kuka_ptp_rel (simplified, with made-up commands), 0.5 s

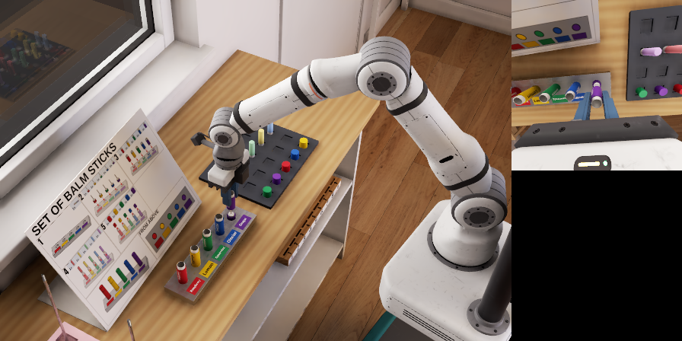R joints -28 33 96 0 51 19, 551 263 896, -1 0 -100, 16 -99 0, 21. Torso joints 437. Camera -202 1101 2148, 44 -54 -72, -78 -63 0

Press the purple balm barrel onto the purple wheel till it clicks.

PTP_REL {A1 0.01, A2 2.47, A3 0.79, A4 0.01, A5 -3.19, A6 -0.03}
GRIP(0.0)
